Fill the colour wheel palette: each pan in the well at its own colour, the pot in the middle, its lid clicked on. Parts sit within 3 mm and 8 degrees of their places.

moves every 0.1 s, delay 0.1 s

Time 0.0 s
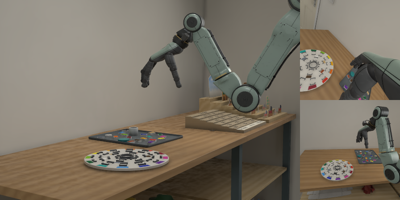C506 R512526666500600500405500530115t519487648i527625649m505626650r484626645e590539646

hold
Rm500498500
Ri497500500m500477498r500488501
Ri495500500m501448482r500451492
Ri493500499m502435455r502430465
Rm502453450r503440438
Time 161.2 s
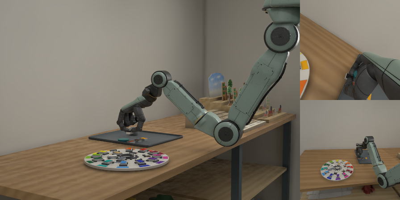C506 R480579692494599489412499548005t522539629i524572631m508554576r487551567e577573663

R503502460499481500500
R503502461499482500500
R503502460499482499500
R503503460499482499500
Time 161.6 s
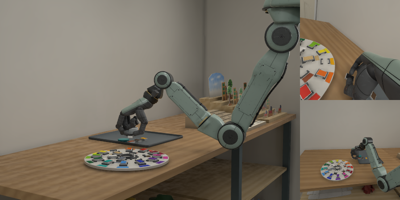C506 R482580674497599488402499521005t522539629i524572631m508554576r487551567e579575659

R503503460499482500500
R503503461499482500500
R503503461499482500500
R503503460499482500500
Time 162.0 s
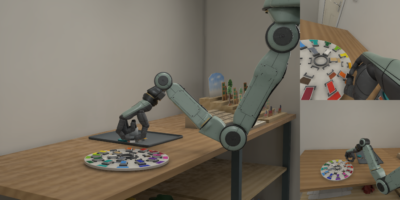C506 R484581656501599488400500494005t522539629i524572631m508554576r487551567e580576655

R504503460499482500500
R504503460499482500500
R504503461499482500500
R503503462500482500500
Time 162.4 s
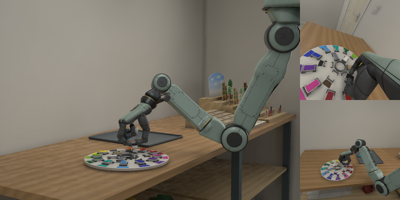C506 R486583639504599488406500466005t522539629i524572631m508554576r487551567e580576652

R503504462500483500500
R503504466499485499500
R503504472499487500500
R502504479499490500500
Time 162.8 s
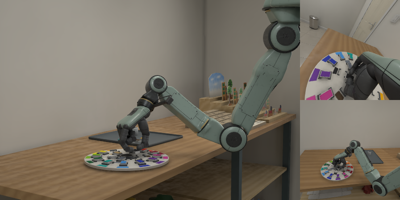C506 R487584623507599490417500444005t522539629i524572631m508554576r487551567e577575648

R501503485499493500500
R501502491500496500500
R500501497500499500500
hold
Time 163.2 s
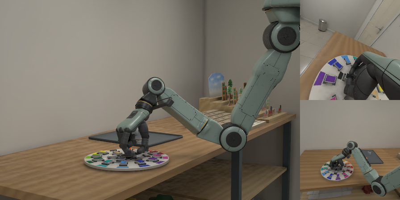C506 R488586617508599490423500436005t522539629i524572631m508554576r487551567e576575646

hold
R500502500
R501504500500499500500
R501504500
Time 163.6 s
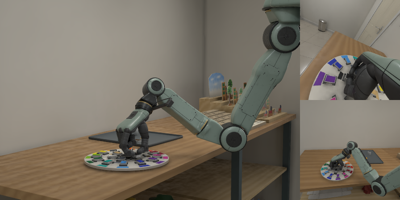C506 R488587617508599490423500436005t522539629i524572631m508554576r487551567e577575646

R500504500
R500504500
R500504500
hold
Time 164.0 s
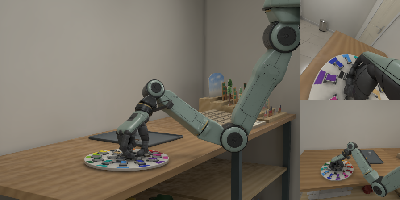C506 R488588617508599490423500436005t522539628i524572631m508554576r487551567e577575646

Rt500506498i501493496
hold
hold
Rt501503499i501497498
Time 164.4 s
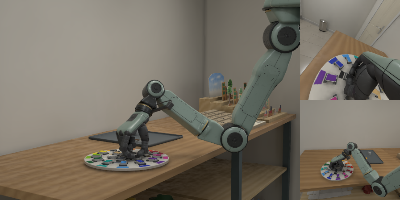C506 R488588617508599490423500436005t522539629i524571631m508554576r487551567e577575646

Rt501500500i500500501
Rt500499500i500501500
hold
Rt500498500i500502500
Rt500498500
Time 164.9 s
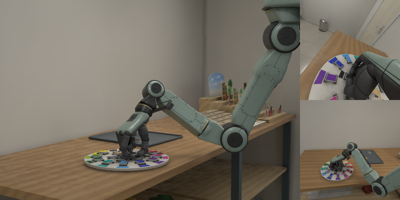C506 R488588617508599490423500436006t522538629i524572631m508554576r487551567e577576646

Rt500495500i499505500m500500501r500500501
Rt500493501i499508500m500499506r500498506
Rt500495500m500500507r500499506
Rt500498500m500500507r500499506
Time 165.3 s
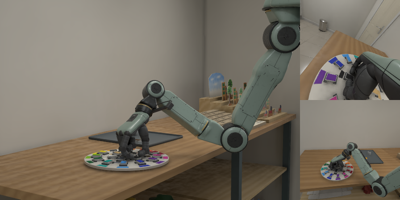C506 R488589617508599490423500436013t522533629i523577631m508554578r487551569e577576646

Rm500500507r500499506
Rm500499506r500499505
Rr500499504
R500498500i500500499m500499502
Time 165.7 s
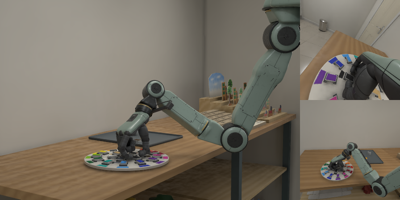C506 R488588617508599490423500436017t522531629i523581631m508553587r487549577e577576646

R500495500
R501491500
R501490504500502500500
R500490512501505501500
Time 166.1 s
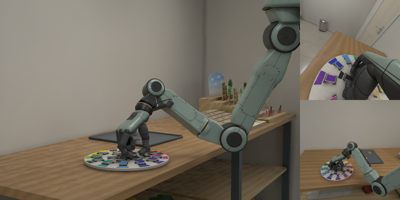C506 R488586617508599490423500436016t522531629i523581630m508552589r487549579e577575646

R500492521501509501500
R500494529501513500500
R501496535501515500500
R501497539501517501500
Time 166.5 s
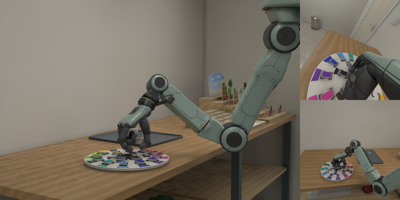C506 R488583626506599490415500447016t522531629i523581630m508552589r487549579e578576648

R500499541502519501500
R500499541502519500500
R501500541502518500500
R500500541502518500500
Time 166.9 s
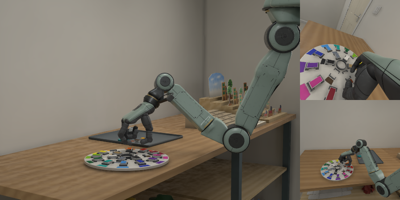C506 R488582643502600491404500472016t522531629i523581630m508552589r487549579e582577652

R500500541503518500500
R500500541503519500500
R500501541502519500500
R500502541502518500500
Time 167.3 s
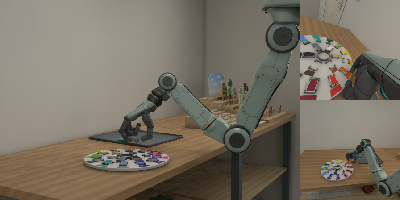C506 R488582662500600493400500500016t522531629i523581630m508552589r487549579e584578655

R500502541503518500500
R500502541503519499500
R500502540502519499500
R500502540502518500500
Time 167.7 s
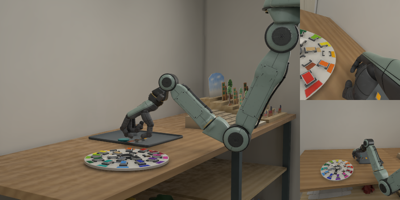C506 R488583683499600496405500532016t522531629i523581630m508552589r487549579e583577659

R500503540502518499500
R499503540502518499500
R499503537503516499500
R499503531502514499500
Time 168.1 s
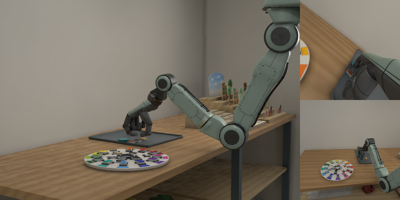C506 R487584701499600498418501557016t522531629i523581630m508552589r487549579e581575662

R500504524502511500500
R500504517502508500500
R500503510501505500500
hold
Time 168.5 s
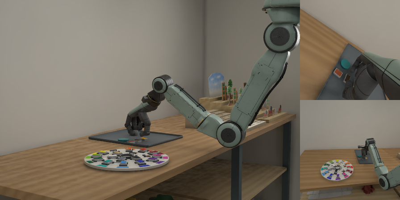C506 R487586710500600500427500569016t522531629i523581630m508552589r487549579e579574664

hold
hold
R499504500
R499509500500499500500
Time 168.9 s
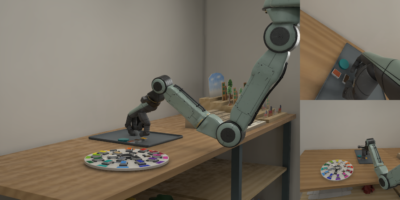C506 R487586711499600500428500569016t522531629i523581630m508552589r487549579e579574664

R500510500
R500508500
R500506500
R500504500
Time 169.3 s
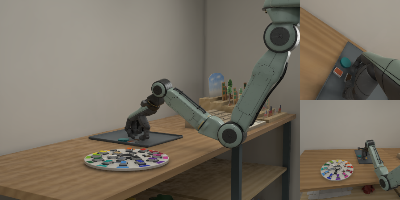C506 R487590711500600500427500569016t522531629i523581630m508552589r487549579e581575663

R500502500
hold
hold
Rt500502500i500499500
Rt500505500i500496501
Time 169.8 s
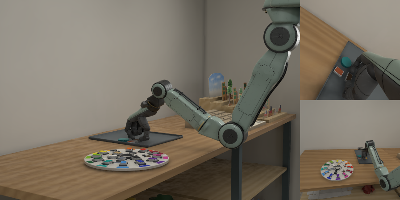C506 R487591711499600500427500569016t522532629i523581630m508552589r487549579e581575663

hold
Ri501495500
Rt500498499i500499499
Rt500500498i500497498m500500499r500500499
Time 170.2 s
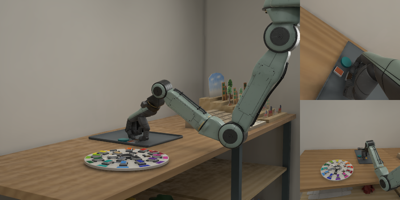C506 R487591711499600500427500569012t522534629i523578631m508552589r487549579e581575663

Rt501503498i501495498m500500496r500500496
Rt501505498i501495498
Rm500500496r500500496
Rt500506498i501494498m500500496r500500497
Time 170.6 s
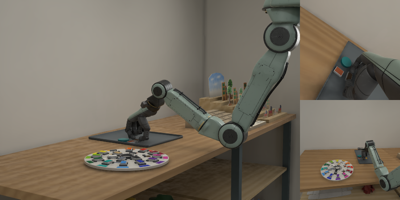C506 R487591711499600500427500569012t523534628i524578631m508552586r487549576e581575663

Rm500500496r500500497
R500499500m500500496r500501497
R500498500
R500494500m500500496r500501497
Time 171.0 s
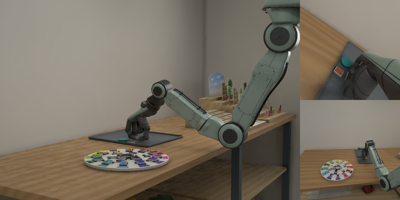C506 R487591711499600500427500569012t523534629i524577631m508553580r487549571e581575663

R500490498
R501489491500497499500m500501497r500501497
R501490482500493499500
R501491470500490500500
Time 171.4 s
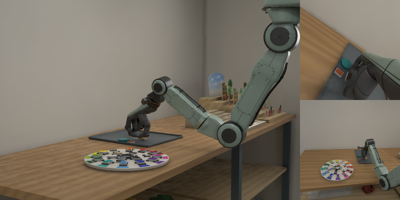C506 R487586707500600500424500565012t523534629i524577631m508553577r487551568e580575663

R502493460500487500500m500501499r499501499
R503495454500484500500
R502496450499482500500
R502498449499482500500
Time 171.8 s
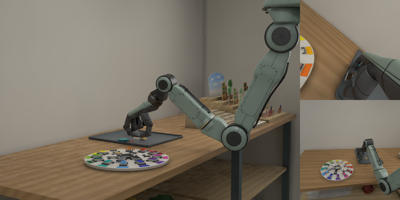C506 R488584690500600501413499549013t523534629i524577631m508554576r486551567e583577658

R502499449499482500500
R503499448499482499500
R503499447499482499500
R502500448499482500500
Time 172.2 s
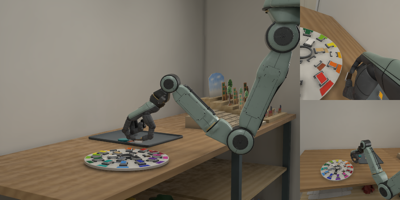C506 R490583667500600501403500523013t523534629i524577631m508554576r486552567e586579653

R502501449499482500500
R503502449499482500500
R503502451499483500500
R502502458499485500500
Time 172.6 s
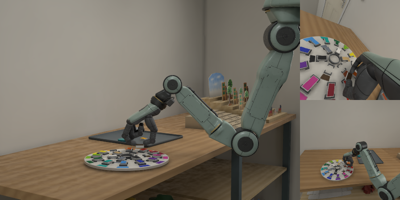C506 R491584642500600501400500493013t523534629i524577631m508554576r486552567e588580647

R501503466499488500500
R501504475499491500500
R501504484499494500500
R500503492
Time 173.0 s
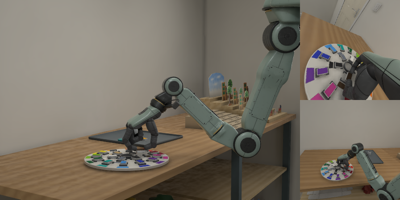C506 R492585631500600500402500480013t523534629i524577631m508554576r486552567e589580644

hold
hold
hold
R500502501500501500500
R500504500500502500500
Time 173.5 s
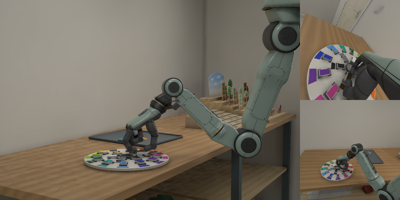C506 R492586630500600500402500479013t523534629i524577631m508554576r486552567e589580644

R500504500
R500504500
R500503500
R500502500
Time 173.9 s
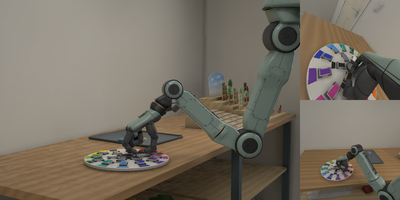C506 R492588630500600500402500480013t523534629i524577631m508554576r486552567e590580644

hold
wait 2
Rt500503499i500497499
Rt499500500i500499500
Rt500499500i500501500
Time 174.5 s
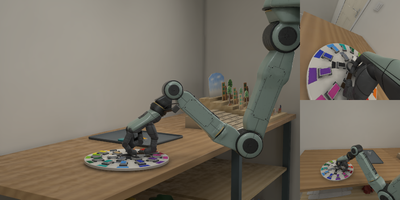C506 R492588630500600500402500480013t523534629i524577631m508554576r486552567e590581644

hold
Rt500498500i500502500
Rt500497500i499504500m500499505r500498504
Rt500498500m500498509r500499506
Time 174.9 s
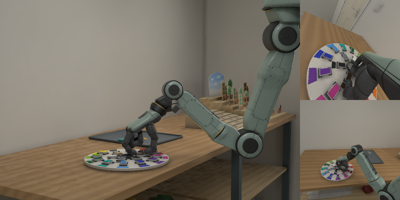C506 R492588630500600500402500480015t522533629i524578631m508554576r486552567e590581644

Rm500498509r500500508
R500499500m500500507r501499507
R500498500m500500504
R500495500m500500503r501498503
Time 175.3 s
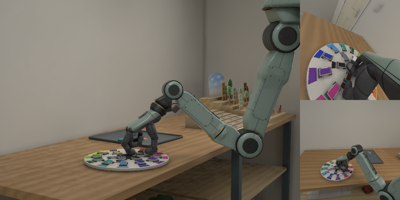C506 R492588630500600500402500480017t522531629i523582631m508552586r486550576e590581644

R500491500i500499500r500499502
R500489505500499500500m500500502
R501490513500498500500
R501493524499496500500r500500501
